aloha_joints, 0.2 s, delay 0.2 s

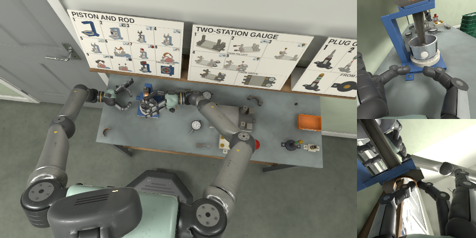R joints 60 28 -99 66 5 60 -12, 554 48 193, -16 99 0, -93 -15 32, 0, tips 0 -10 144, 23 82 144, 0 7 146, -23 86 141. L joints 53 24 -87 22 -45 79 82, 592 158 57, 8 -98 -18, -96 -2 -29, 22, tips 0 21 129, 23 -103 129, 0 -19 131, -23 -99 132. Torso joints 850. Base. Camera 165 -145 1307, 27 3 -96, 12 -99 0
[0.920, 0.415, -1.526, 0.384, -0.780, 1.371, 1.429, 0.18, 0.000, 0.021, 0.129, 0.023, -0.103, 0.129, 0.000, -0.019, 0.131, -0.023, -0.099, 0.132, 1.046, 0.493, -1.720, 1.147, 0.088, 1.054, -0.208, 0.00, 0.000, -0.010, 0.144, 0.023, 0.082, 0.144, 0.000, 0.007, 0.146, -0.023, 0.086, 0.141, 0.850, 0.000, 0.000, 0.000]

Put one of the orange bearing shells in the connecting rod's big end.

[0.919, 0.416, -1.526, 0.385, -0.782, 1.370, 1.428, 0.17, 0.000, 0.020, 0.129, 0.023, -0.103, 0.129, 0.000, -0.019, 0.131, -0.023, -0.102, 0.129, 1.046, 0.493, -1.720, 1.148, 0.088, 1.052, -0.208, 0.20, 0.000, -0.023, 0.144, 0.023, 0.094, 0.137, 0.000, 0.024, 0.146, -0.023, 0.098, 0.133, 0.850, 0.000, 0.000, 0.000]
